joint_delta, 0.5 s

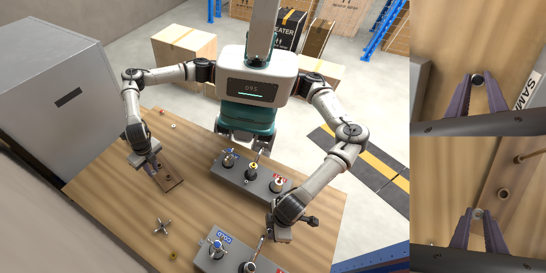R joints 101 56 -100 90 -84 89 -33, 497 -339 85, 0 0 -100, -92 40 0, 22. L joints 97 22 -113 62 -74 76 -43, 589 181 17, 0 0 -100, 98 18 0, 26. Torso joints 340. Base. Camera 859 17 870, -60 -19 -78, -27 96 -3

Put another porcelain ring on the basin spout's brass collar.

R526401528610539516506491 L499500500500500499500490 B500500500
